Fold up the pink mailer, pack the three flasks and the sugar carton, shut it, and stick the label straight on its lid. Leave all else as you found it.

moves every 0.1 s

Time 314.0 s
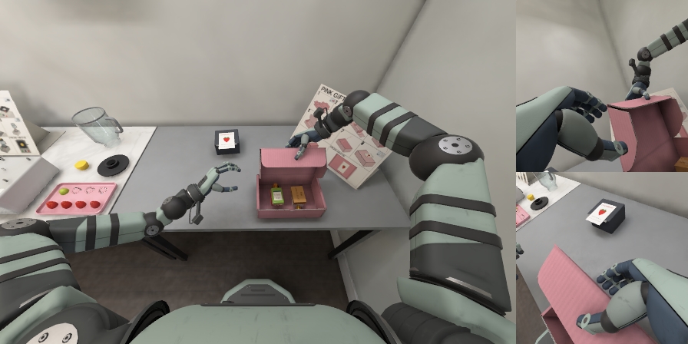C553 R530611353445555436459549577051t512507605i518571605m503571605r490571602e584559298 L483616329588539526484577438050t513492605i517430605m504430606r489429602e385588271 E500552

R501503492506500501500 L497508516485509507500t500506500
R501503492506500501500 L498509517485509507500
R501503492506500500500 L497509517485508506500e504490509
R500503492506500500500e514508493 L497510517485508506500e507492511
R500503491507500500500t498504500 L498510517485508507500
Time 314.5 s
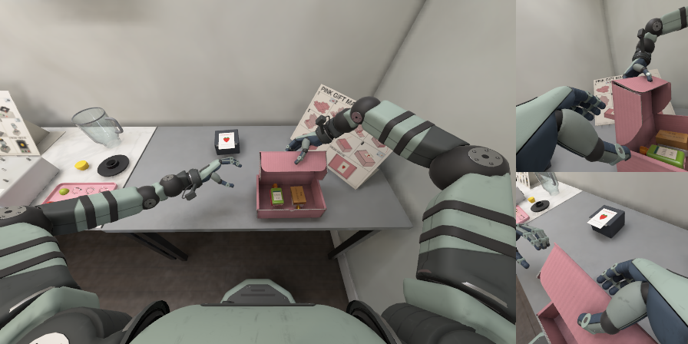C553 R530612349445561443459540582050t512509604i518571605m503571605r490571602e593561294 L480623338584554497463552423062t513498605i518424605m504423606r489424602e386581275 E500552

R501504491507500500500 L499511517485508507500t500502500i500498500m500498500r500497500
R501504491506500500500 L502513517485508507500t500504500i500496500m500496500r500495500
R501504492506500500500 L505515517486508508500t500504500
R500505492506499500500t498504501 L511519517486507509500
R500505492506500500500t498503501 L517524518487507510500
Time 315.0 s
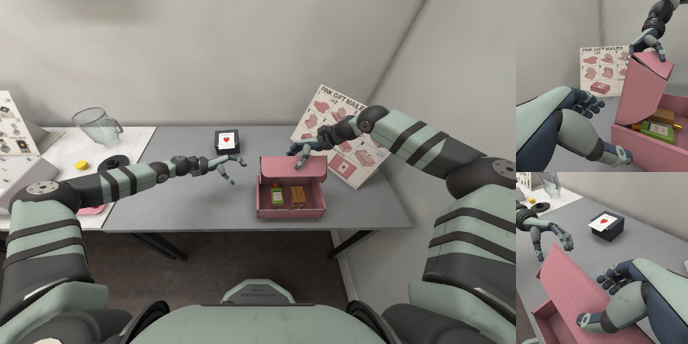C553 R530613346445567450459531586051t512508605i518571605m503571605r490571602e600564289 L483631347573561469446524419070t513502605i518420605m504420606r489419602e396578287 E500552

R500505492506500500500 L523529518487507510500
R500505492506500500500 L527532517488507510500
R501505492506500500500 L529529511490505509500
R501505491506500500500t499503500i500498500m500499500r500498500 L529523503493503507500
R500505491506500500500t499506500i500496500m500497500r500495500 L527515495497502504500
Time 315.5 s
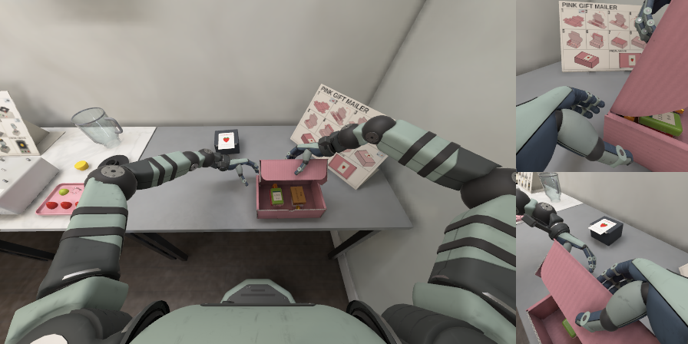C553 R530615342445572458459521589050t514508605i518571605m503571605r490570602e605565284 L497646352560564451436500423070t513502605i518420605m504420606r489419602e418582300 E500552

R499504492506500500500t500511499i500493500m500496500 L523509490
R499503494t499510499i500494500 L513504491
Rt499509499r500499500
Rt499505499i500497499
Rt499503500i499498500m500498500
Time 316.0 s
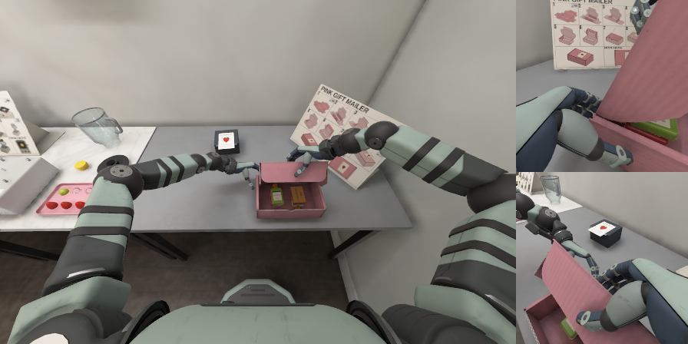C553 R530616341445574461459517590047t514510605i518569606m503570606r490568602e608566281 L502648349559564451436500423070t513502605i517419605m504420606r489419602e421583302 E500552

R499502496501499500500t499501500i499500500
R497508490508499500500t499501500m500499500 L500499499
R495514483514499500500t499501500
R495517480518500500500
R496519480519500500500t498503500i501500500
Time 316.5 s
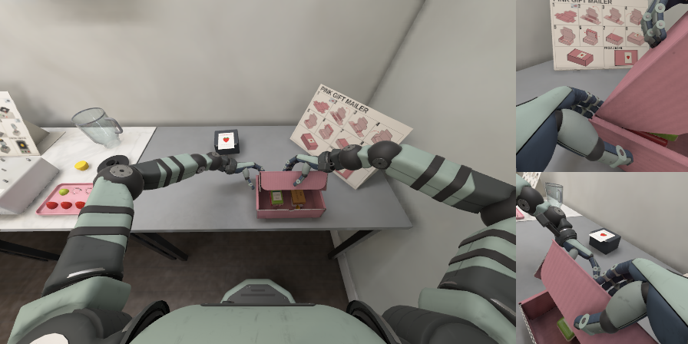C553 R528621336445580477459498591052t514505605i517569605m503569605r490568602e613570276 L502648350559564451436500423070t513502605i517419605m504420606r489419602e421583302 E500552

R498520483518500500500
R498520485518499500500t499506500
R498520487517499500500t499510500i500498500e509519484
R498519489516500501500
R498518490516500501500i499497500
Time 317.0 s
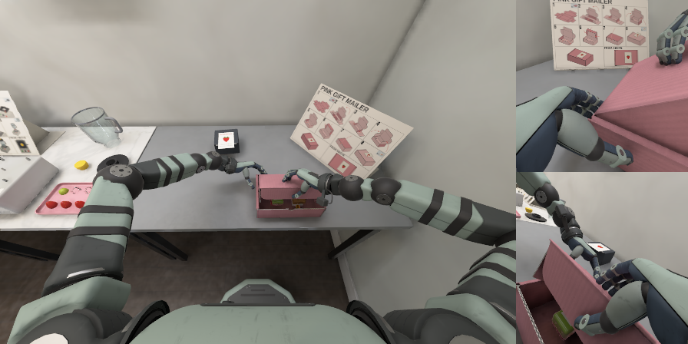C553 R528628331445583501459472587052t513505605i518568606m504570605r490568602e619578266 L502647350559564451436500423070t513502605i517419605m504420606r489419602e421583302 E500552

R498518489516500500500t500507500i500498500
R498516487513500500500t500501500i500499500m500499500 Li501500500
R498512485508500500500t500499500i500501500m501500500r500499500
R496510482497499500500t500498500i500501500m500500499r501500500
R495509479487499500500i500501500m500500499r500499500
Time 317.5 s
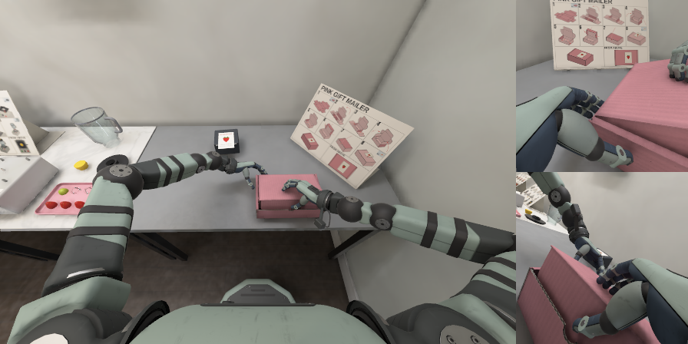C553 R528635323444582513459460582057t513502604i518570606m504572605r490572602e621583260 L502647349559564451436500423070t513502605i518419605m504420606r489419602e421583302 E500552

R497510481483499499500t500501500i500501500m499500500r500499500
R499512484483500499500t500498500i500503500m500503501r500500499
R500513490489500500500t500499500r500499500
R500512494494500500500r500499500
R499508496t500501500
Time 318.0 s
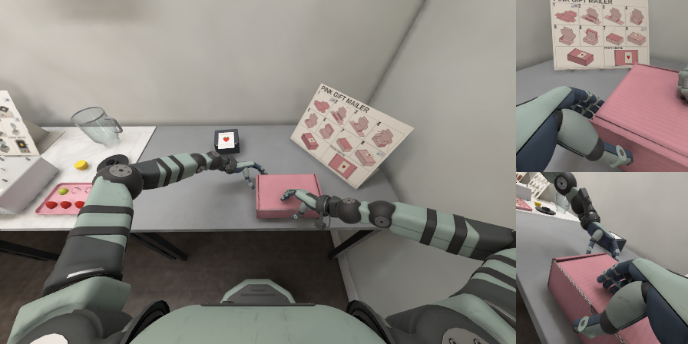C553 R527641317445583496459477588060t513501604i518572606m504574606r490574602e620582262 L502647350559564451436500423070t513502605i518419605m504420606r489419602e421583302 E500552

hold
Rr500497500
hold
R500499499 L497498501
R502483498r499496501 L484493509
R507466499500499499500t499502500i500499500m500498499r499497500 L471484517
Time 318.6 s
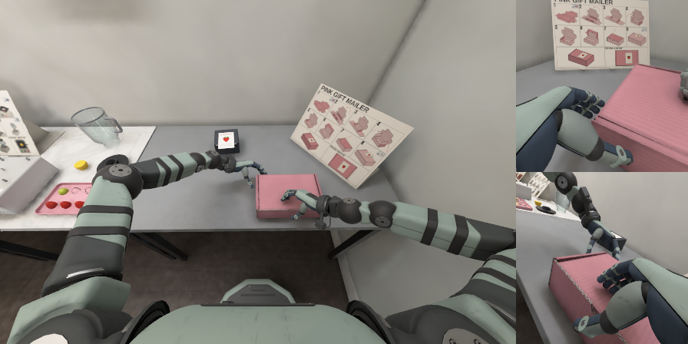C553 R528639317445583495459478589059t513502604i518572606m504574606r490572602e621581261 L499646351559564451436500423070t513502605i518419605m504420606r489419602e420582302 E500552

R516460501502497498500t499506500i500496500m500495499r500497500 L469469513
R525466502503494496500t499509500m500492500r500495500 L475457503
R534477502505492493500t500511500i500496500m500495500r500495500 L480451498500499500500
R541485503506490491500t500505500i500496500m500495500r500495500 L479453499502498501500t500499500i499502500m500501500r500503500
R544489504506489491500t500504500i500495500m500496500 L477463507507491502500t500495500i499506500m500505500r500506500
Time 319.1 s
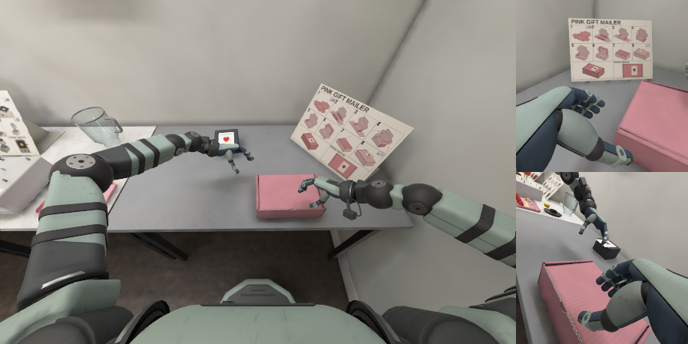C553 R543624318454588495447477582043t513512604i518568606m504567605r490566602e625574250 L486626355560565453437501422070t513502605i518419605m504420606r489419602e411569298 E500552

R543490505507489491500t501500500i500499500m500499500 L476477516512483503500t500492500i500509500m500508500r500509500e475486483
R542491504507489491500t501511498i500494499m500497499 L477489521516478504500t500490500i500510500m500510500r500511500
R542491504506489490500t500501500i500498500m500498500 L479496522517477505500t500489500i500511500m500511500r500511500
R544491504506489490500t500502500i500498500m500499500 L481499523518476505500t500489500i500511500m500511500r500511500
R544491504506488490500t499497500i500501500 L481500523518476505500t500490500i500511500m500511500r500505500
